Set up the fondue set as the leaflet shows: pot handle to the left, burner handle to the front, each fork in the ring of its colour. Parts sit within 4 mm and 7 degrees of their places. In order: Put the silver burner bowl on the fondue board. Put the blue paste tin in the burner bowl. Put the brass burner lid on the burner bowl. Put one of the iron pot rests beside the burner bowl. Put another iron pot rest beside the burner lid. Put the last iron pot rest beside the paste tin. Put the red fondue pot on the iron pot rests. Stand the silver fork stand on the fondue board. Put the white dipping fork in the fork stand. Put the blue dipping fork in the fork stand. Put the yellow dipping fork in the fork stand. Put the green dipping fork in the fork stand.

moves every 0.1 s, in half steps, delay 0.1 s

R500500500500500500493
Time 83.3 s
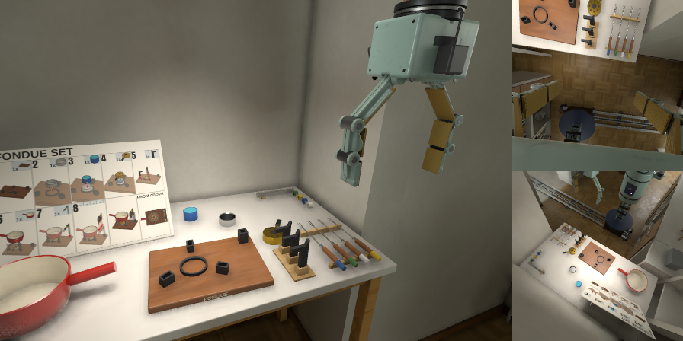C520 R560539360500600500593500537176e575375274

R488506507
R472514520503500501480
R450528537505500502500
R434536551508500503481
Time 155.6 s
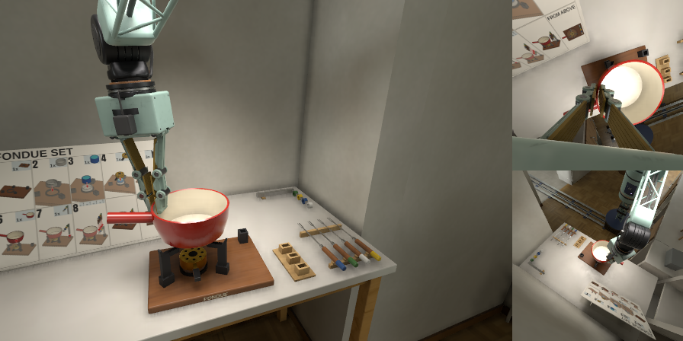C520 R445570392511599499599489489008e502457299

R499506498
R499508498
R500506500
R500506500
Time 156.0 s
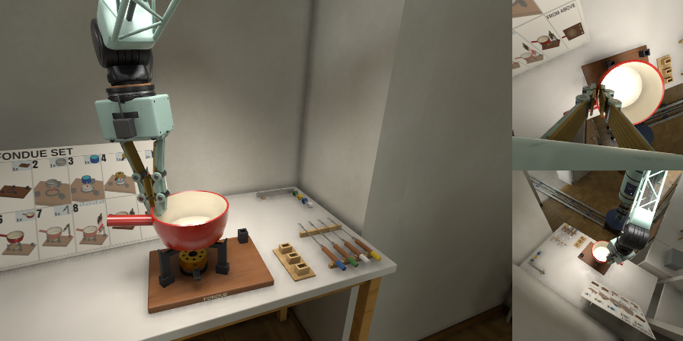C520 R445572392511599499599489489008e501459299

R502506499
R501506497
R501504497
R500504500
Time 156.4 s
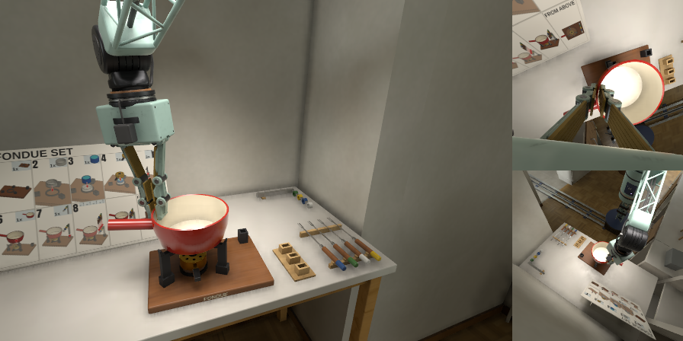C520 R445574392510599499599489489008e501459299

R500506500
R502506499
R501504497
hold
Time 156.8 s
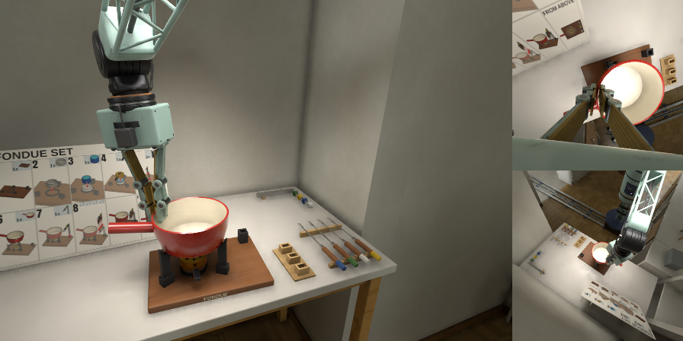C520 R445576392511599499599489489008e501461299

hold
R502502499501500502522
R500500500501500502526
R502500499
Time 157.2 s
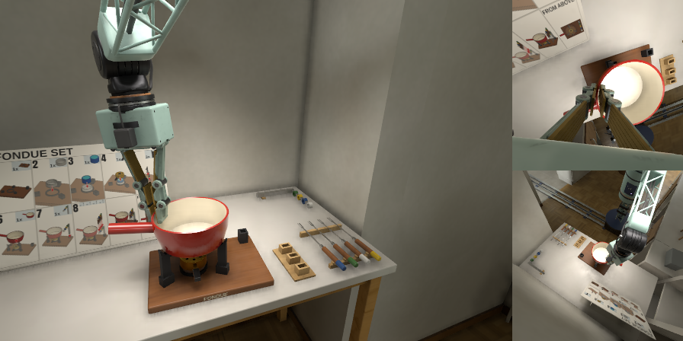C520 R445576392510599499599490489008e501460299

hold
hold
hold
hold
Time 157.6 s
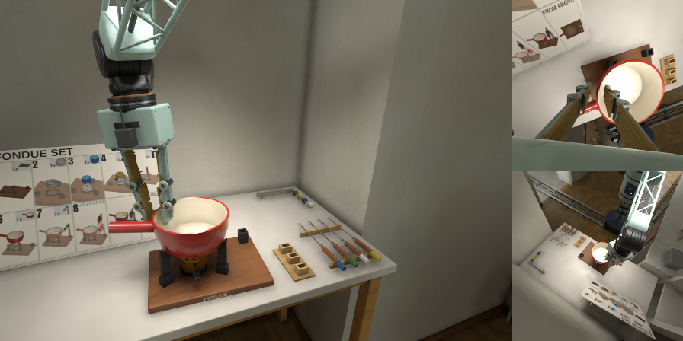C520 R445576392511599499599489489034e501460299

hold
hold
hold
R498500501
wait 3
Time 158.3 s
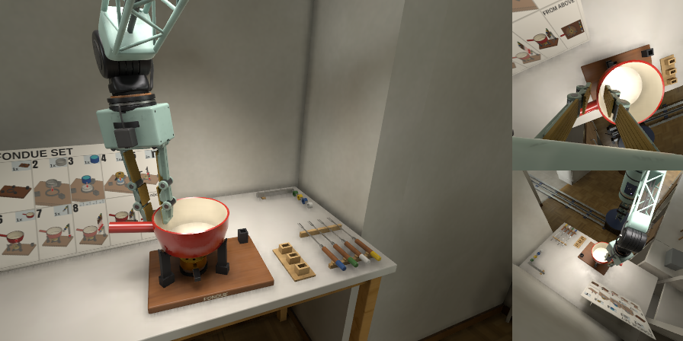C520 R444576392511599499599489489034e501461299

R498474501
R497444503
R506420509507496501500
R522422521513492501500
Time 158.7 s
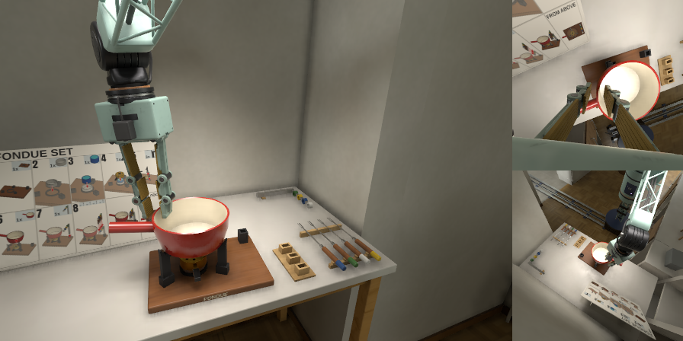C520 R445566393510599501599490490034e502454298

R551448546516490502500
R577484572519490503500
R592512582517490504500
R593516581517488504500
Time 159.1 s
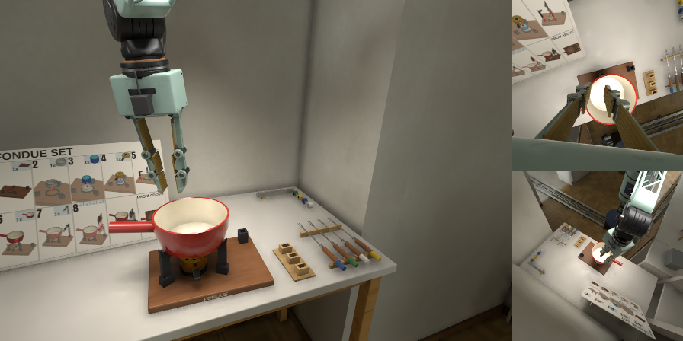C520 R460560406508599514600493496034e512441299

R592522583519488503500
R592526583520490502500
R592524583520490502500
R592524583519490503500
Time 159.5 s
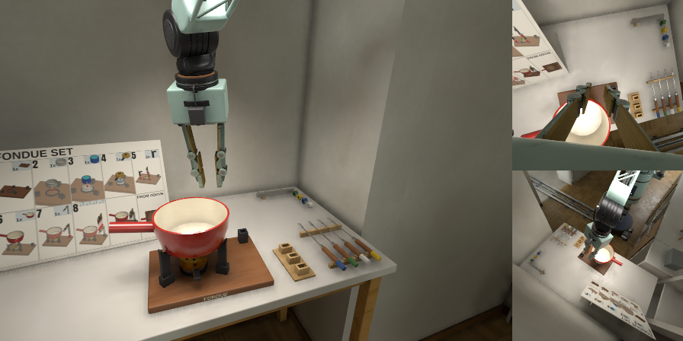C520 R477564422504597525600495503034e525438305

R594524583519490503500
R592524583520490502500
R594526583520490502500
R594526583520490502500
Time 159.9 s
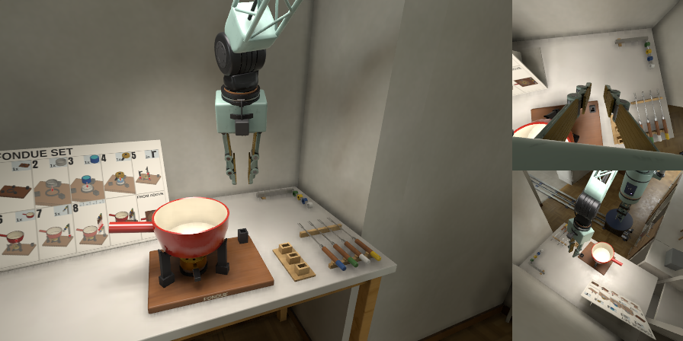C520 R497569440500593536599496510034e538440311

R592524583521490504500
R592524583521490504500
R595524584519490505500
R593526585519490503500
